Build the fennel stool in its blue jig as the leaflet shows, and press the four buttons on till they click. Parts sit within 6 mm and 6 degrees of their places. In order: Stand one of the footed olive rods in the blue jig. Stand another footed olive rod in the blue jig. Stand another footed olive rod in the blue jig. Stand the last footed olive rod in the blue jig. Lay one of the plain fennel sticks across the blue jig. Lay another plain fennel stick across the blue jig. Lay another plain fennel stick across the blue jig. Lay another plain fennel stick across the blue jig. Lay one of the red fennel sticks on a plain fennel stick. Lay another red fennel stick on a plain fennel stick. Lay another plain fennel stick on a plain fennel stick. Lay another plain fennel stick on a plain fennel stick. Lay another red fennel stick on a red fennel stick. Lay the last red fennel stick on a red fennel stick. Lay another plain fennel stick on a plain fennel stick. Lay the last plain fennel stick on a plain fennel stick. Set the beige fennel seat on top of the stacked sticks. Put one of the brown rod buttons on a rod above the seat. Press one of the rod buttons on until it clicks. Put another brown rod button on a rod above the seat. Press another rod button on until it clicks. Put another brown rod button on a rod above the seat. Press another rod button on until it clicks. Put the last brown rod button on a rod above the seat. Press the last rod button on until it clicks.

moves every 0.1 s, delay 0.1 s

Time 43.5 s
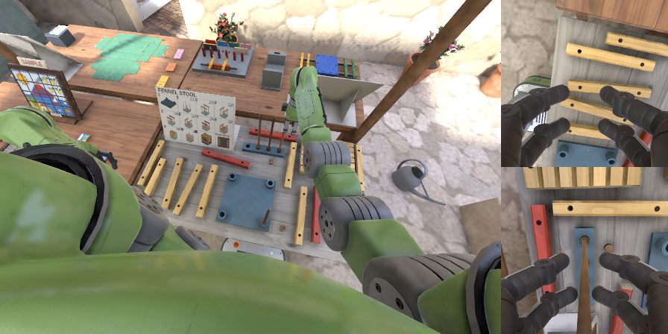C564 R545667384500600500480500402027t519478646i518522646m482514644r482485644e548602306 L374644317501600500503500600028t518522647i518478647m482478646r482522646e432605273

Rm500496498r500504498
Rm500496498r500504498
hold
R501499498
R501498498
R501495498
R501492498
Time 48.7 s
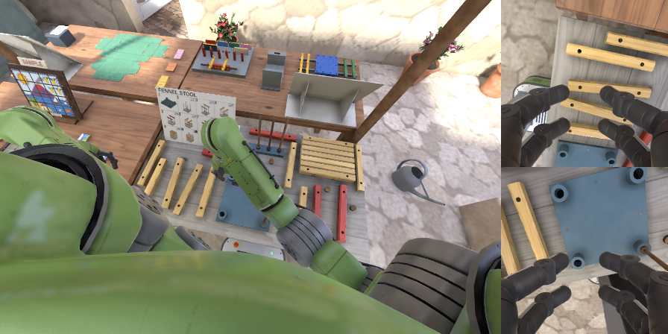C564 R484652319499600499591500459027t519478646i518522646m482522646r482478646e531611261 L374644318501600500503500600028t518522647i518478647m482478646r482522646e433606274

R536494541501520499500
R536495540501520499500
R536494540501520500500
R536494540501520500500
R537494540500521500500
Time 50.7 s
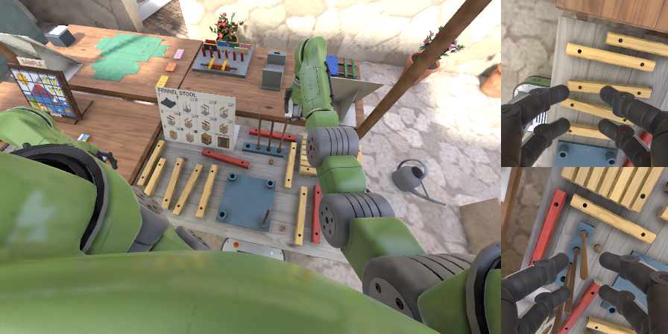C564 R545646386500600499523499403027t519478646i518522646m482522646r482478646e548592309 L374644317501600500503500600028t518522647i518478647m482478646r482522646e432605273

R501500499
hold
R501506499
R501519499501500501500
R501531499
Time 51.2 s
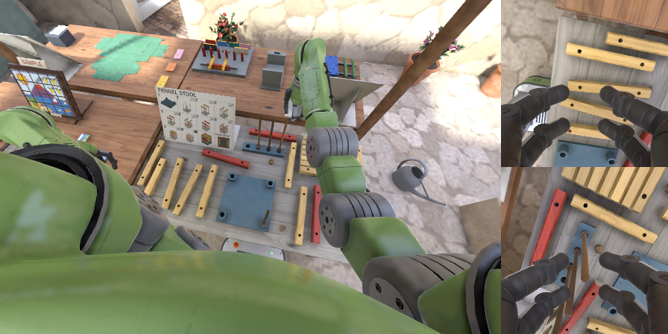C564 R545649386500600500524500403027t519478646i518522646m482522646r482478646e548592309 L374644317501600500503500600028t518522647i518478647m482478646r482522646e432605273

R501540499
R501539499
R501529499
R500517498
hold
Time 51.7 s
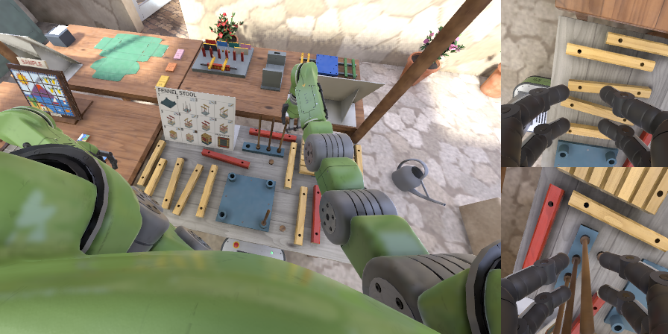C564 R545666386499600500524500403027t519478646i518522646m482522646r482478646e548598309 L374644317501600500503500600028t518522647i518478647m482478646r482522646e432605273

hold
hold
hold
Rm500491500r500509500
R501500499m500483494r500517494
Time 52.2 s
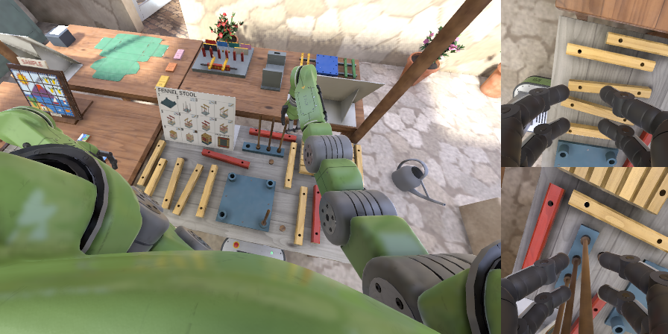C564 R545667386499600500524500403027t519478646i518522646m482522646r482478646e548599309 L374644317501600500503500600028t518522647i518478647m482478646r482522646e432605273

Rm500483493r500517493
Rm500483492r500517492
R501498498m500484492r500516492
Rm500484492r500516492
hold
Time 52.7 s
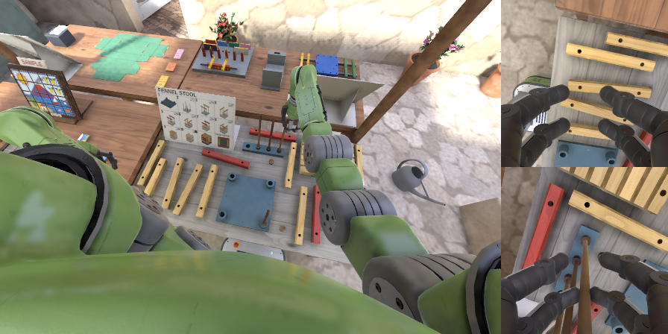C564 R545667386499600500524500403027t519478646i518522646m482510643r482489643e548599309 L374644317501600500503500600028t518522647i518478647m482478646r482522646e432605273

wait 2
R501498499
R501495498
R501492498
R501489498
R500486496
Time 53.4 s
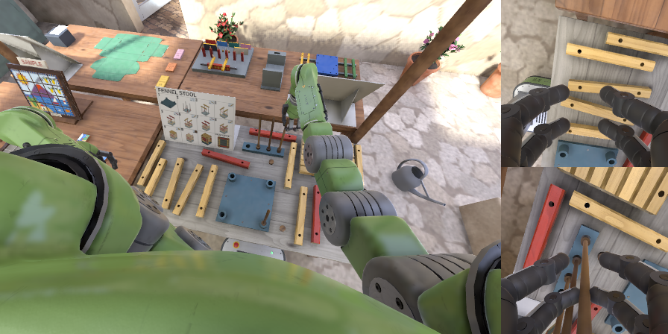C564 R545665386499600500524500403027t519478646i518522646m482510643r482489643e548599309 L374644317501600500503500600028t518522647i518478647m482478646r482522646e432605273

R499484493
R497483487500499500500
R494484481500497500500
R490486473499493500500
R487489467499489500500
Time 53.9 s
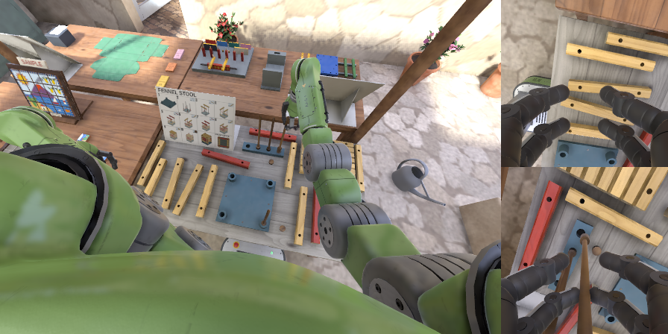C564 R543657381499600501526501404027t519478646i518522646m482510643r482489643e548602304 L374644317501600500503500600028t518522647i518478647m482478646r482522646e432605273

R483493462499485500500
R479496459499483500500
R475497458499481500500
R472498459499480500500
R471499462499480500500
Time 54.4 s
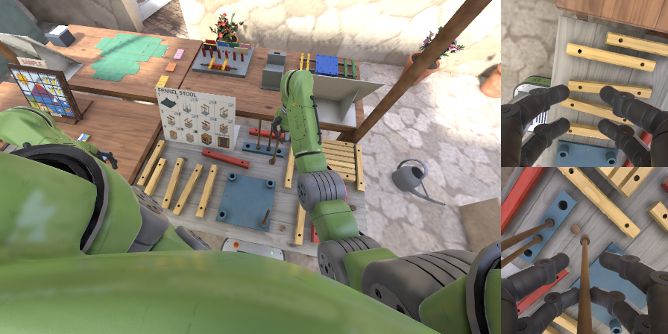C564 R532654361499600501553502415027t519478646i518522646m482510643r482490643e544610288 L374644317501600500503500600028t518522647i518478647m482478646r482522646e432605273

R470500465499479500500
R469499467499479499500
R468499469498479500500
R469499471499480500500
R469500472499480500500e492496483 Le500501500
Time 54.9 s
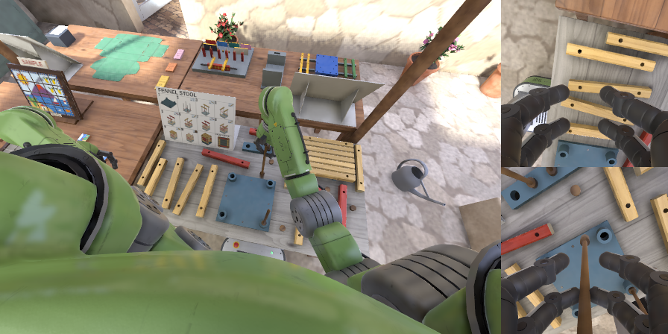C564 R515654345500600501580500440027t519478646i518522646m482510643r482490643e540612275 L374644317501600500503500600028t518522647i518478647m482478646r482522646e432605274

R468500472499480500500
R468499472499480500500
R468499471500480500500
R468498471500480501500
R468499471499480501500
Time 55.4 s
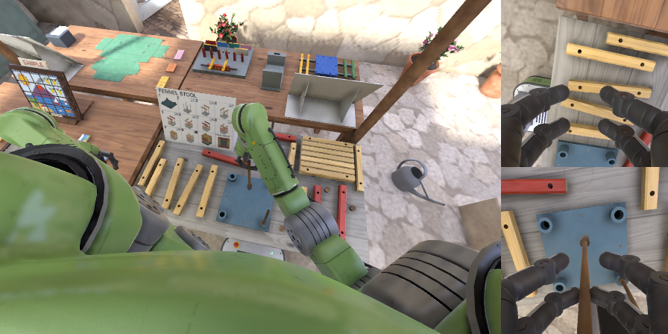C564 R498655330501600501596500473027t519478646i518522646m482510643r482490643e536612266 L374645317501600500503500600028t518522647i518478647m482478646r482522646e433607274

R467499470499479500500
R466499468500479500500
R466499466500480501500
R467499466500482501500
R468500467499484501500
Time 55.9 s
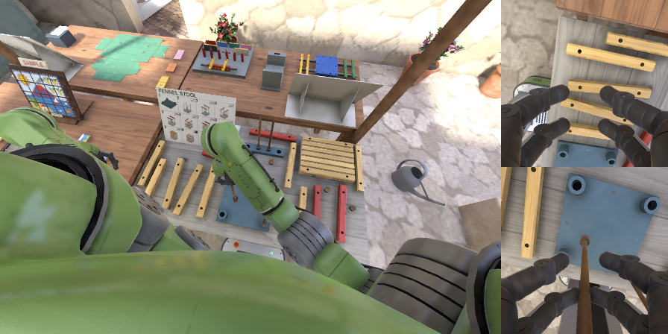C564 R480654314500600501600500510027t519478646i518522646m482510643r482490643e532612260 L374645318501600500503500600028t518522647i518478647m482478646r482522646e433607274

R472501470499486500500
R477501475500489500500
R482501480500492501500
R487501485500495501500
R493501491500497501500
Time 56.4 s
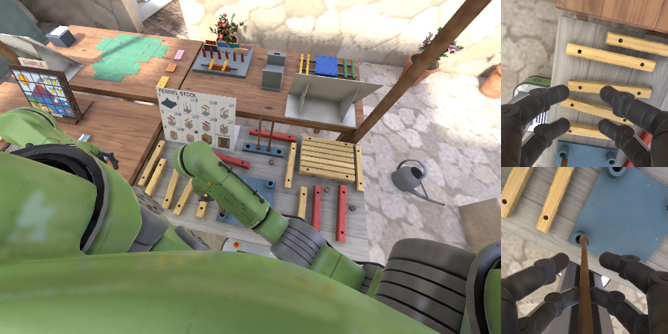C564 R467655301500600501595499530027t519478646i518522646m482510643r482490643e527611256 L374645318501600500503500600028t518522647i518478647m482478646r482522646e433607274

R497501495
hold
hold
hold
R501500499
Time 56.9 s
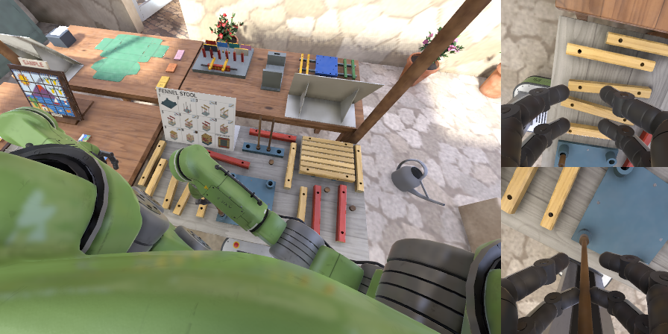C564 R466656300500600501595500532027t519478646i518522646m482510643r482490643e527612255 L374645318501600500503500600028t518522647i518478647m482478646r482522646e433607274

R501501499
R501501499
R501501499
R501501499
R500501499
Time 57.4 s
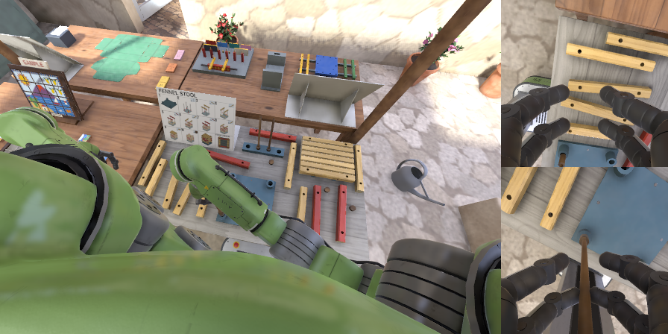C564 R466656300500600500595500532027t519478646i518522646m482510643r482490643e527612255 L374645318501600500503500600028t518522647i518478647m482478646r482522646e433607274

R500502499
R501503499
R501503499
R501502499
R501501499
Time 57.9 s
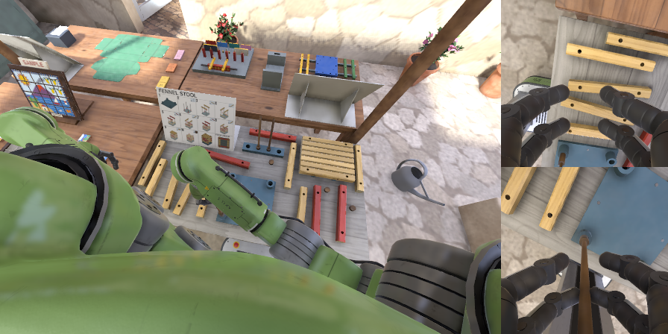C564 R466658300500600501595500532027t519478646i518522646m482510643r482490643e527613255 L374645318501600500503500600028t518522647i518478647m482478646r482522646e433607274

hold
hold
hold
R500505498
R500511498
R500514498
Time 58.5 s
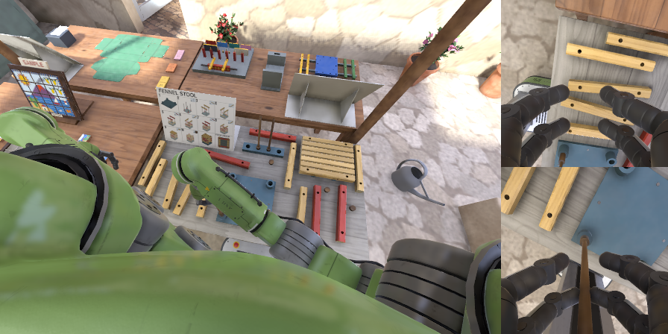C564 R465660300500600500595500532027t519478646i518522646m482510643r482490643e527614255 L374645318501600500503500600028t518522647i518478647m482478646r482522646e433607274

R501513499
R501511499
R501507499
R500503499
hold
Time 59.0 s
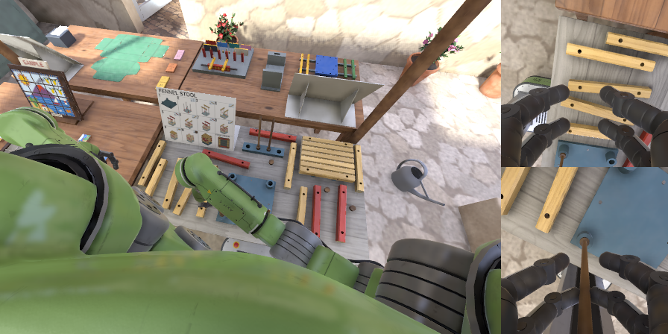C564 R465666300500600500595500532027t519478646i518522646m482510643r482490643e527617255 L374645318501600500503500600028t518522647i518478647m482478646r482522646e433607274

hold
hold
Rm500508498r500492498
hold
Rm500508498r500492498
Rm500512501r500488501
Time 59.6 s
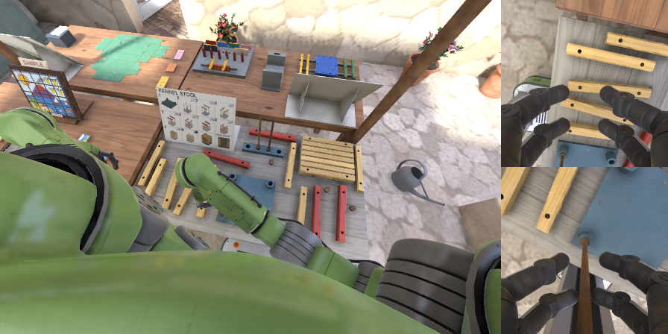C564 R465666300500600501595500532027t519478646i518522646m482514641r482486641e527617255 L374645318501600500503500600028t518522647i518478647m482478646r482522646e433607274

Rm500510504r500491504
Rm500504504r500496504
Rm500500503r500500503
Rm500499502r500501502
Rr500500502
Rm500500501
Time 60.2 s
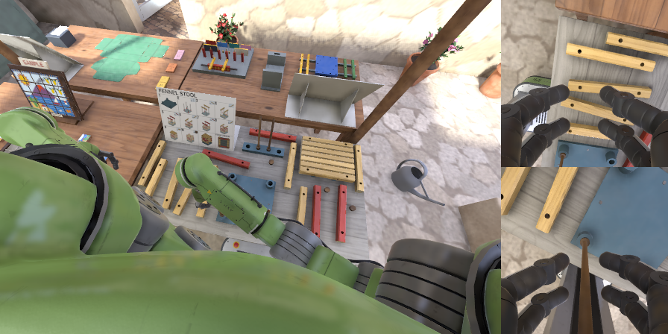C564 R465666300500600501595500532027t519478646i518522646m482524645r482476645e527617255 L374645318501600500503500600028t518522647i518478647m482478646r482522646e433607274

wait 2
R501484499r500501500 L513501507
R501468499t500504499i500494499m500495499r500506499 L527503516
R501458499t500499500i500500501m500498500r500502500 L538504524
R504459500t500499500i500501500r500501500 L544505528
R515471506499502499500m500500501 L547506530
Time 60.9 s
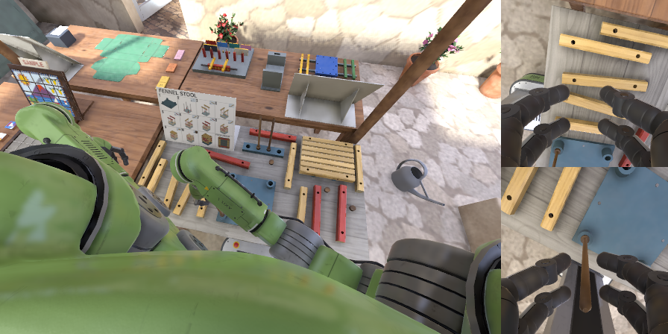C564 R465655300499600501595500532023t519480646i518519646m482522646r482479646e527612255 L383646324500600500503500600028t518522647i518478647m482478646r482522646e437608274

R529487513499506499500 L548506530
R541498519500512500500 L548504530
R548503522500517500500 L547502529e510503508
R552506523500520499500 L548500528e510499508
R552506524500522499500 L548498528e510497510
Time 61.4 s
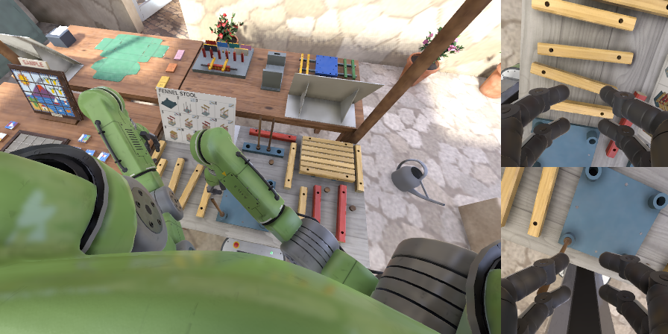C564 R481648308499600500599501517027t519478646i518522646m482522647r482478646e534608255 L408649340500600499503501600028t518522647i518478647m482478646r482522646e444612277

R552506523500524499500 L548496527e509496512
R552507523500525499500 L548496527501501499500e509495514
R552506523500526499500 L548495527501504499500e510493517
R553504522500527499500 L549495527501508500500
R555502520500528499500 L550495527501510500500
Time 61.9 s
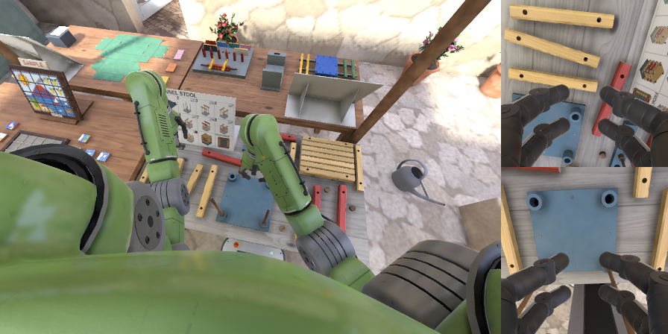C564 R507651320499600500597501474027t519478646i518522646m482522647r482478646e542611255 L432648355500600500505500600028t518522647i518478647m482478646r482522646e448609284

R555501518500528499500 L550496526500511499500e513493523
R555497515500528499500 L549496525500511499500e514492524
R556494512500528499500 L549496525501512500500e516493525
R556492509500527499500 L549497525502513500500e518494524
R556490508501526498500 L550497524501513499500
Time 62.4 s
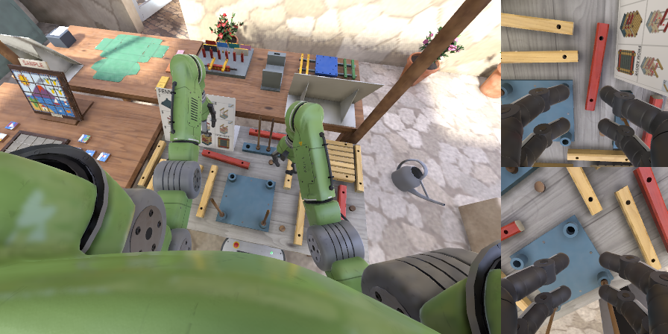C564 R536651329499600499571500430027t519478646i518522646m482522647r482478646e548612257 L458647369499600499525501597028t518522647i518478647m482478646r482522646e456606296

R556489505500524498500 L550497524501513499500
R556489503500523499500 L550497524501513499500
R555488501500521499500 L550497525501512499500
R553488501500519499500 L549498525502511500500
R544490500500514499500 L549499524502511500500
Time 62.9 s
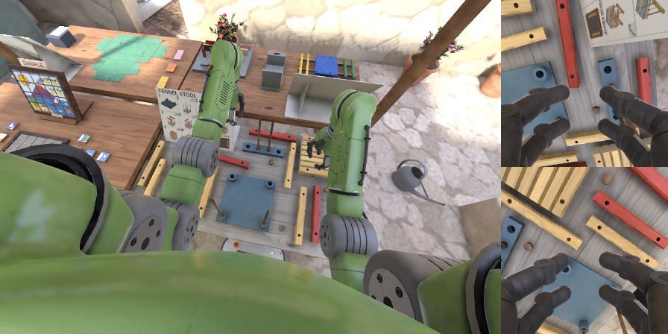C564 R565646332499600499535500406027t519478646i518522646m482522647r482478646e554608260 L485646382499600499546501589028t518522647i518478647m482478646r482522646e467600310

R533492499500509499500 L547500523501510499500
R516496498500504499500 L538501518501507499500
R504498499 L526503512502504499500
L512502506502502499500
hold
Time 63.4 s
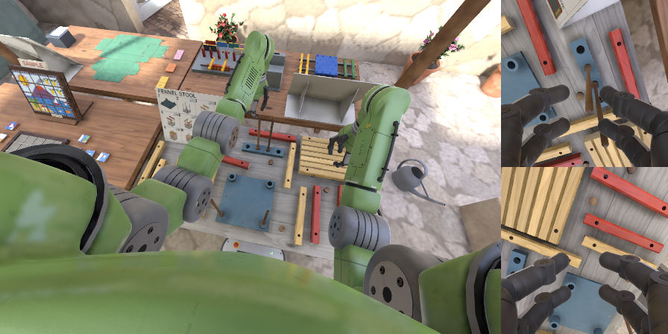C564 R579643332500600499521499402027t519478646i518522646m482522647r482478646e558606262 L506647393499600499558501581028t518522647i518478647m482478646r482522646e479593321

R498499498
hold
hold
hold
R499500500 L500500499
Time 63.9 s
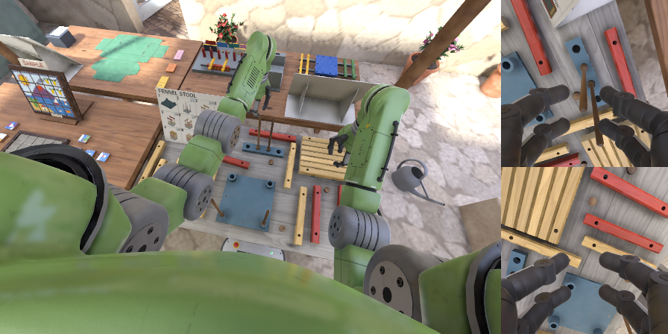C564 R580643332500600499521499402027t519478646i518522646m482522647r482478646e558606263 L507647394499600500559500581028t518522647i518478647m482478646r482522646e480593322

R498500500 L500500499
L500499499
hold
hold
hold
L498512498500501499500e499511502
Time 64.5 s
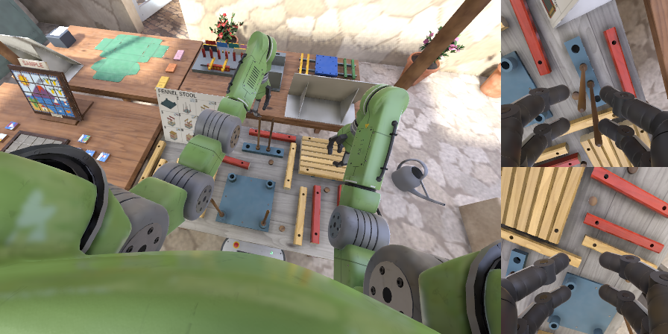C564 R579643333500600499521499402027t519478646i518522646m482522647r482478646e558606263 L508647394499600500559500581028t518522647i518478647m482478646r482522646e480593322

L497527497e498519500
L497539497e498519498
L498540499e499515500
L498535499
L499523499
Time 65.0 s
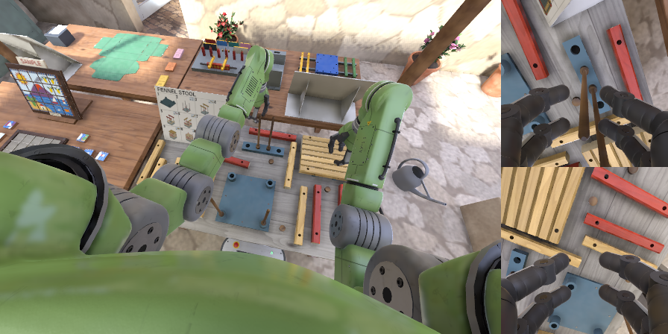C564 R579640333500600499521499402027t519478646i518522646m482522647r482478646e558604263 L507659393500600500560500580028t518522647i518478647m482478646r482522646e479598321

L500510499
hold
L499500498
hold
hold
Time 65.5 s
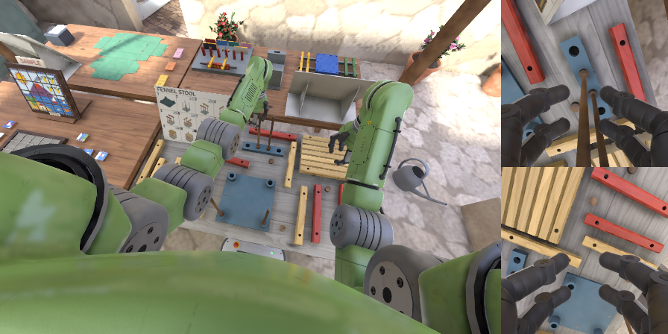C564 R579640333500600499521499402027t519478646i518522646m482522647r482478646e558603263 L507665393500600500559500580028t518522647i518478647m482478646r482522646e479600321

hold
hold
L499498498
hold
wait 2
Lm500512499r500488499
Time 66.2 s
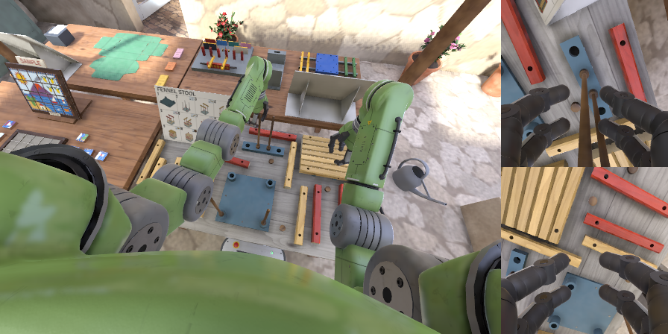C564 R579640333500600499521499402027t519478646i518522646m482522647r482478646e558603263 L507665393500600500559500580028t518522647i518478647m482478646r482522646e479600321

Lm500517494r500483494
L500499499m500517494r500483494
Lm500517492r500483492
Lm500516492r500484492
hold
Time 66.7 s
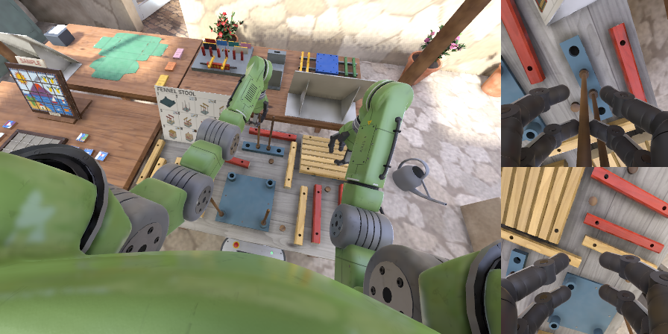C564 R579640333500600499521499402027t519478646i518522646m482522647r482478646e558603263 L507665393500600500559500580028t518522647i518478647m482489643r482510643e479600321

hold
hold
hold
L499498499
L499496499
L499493499
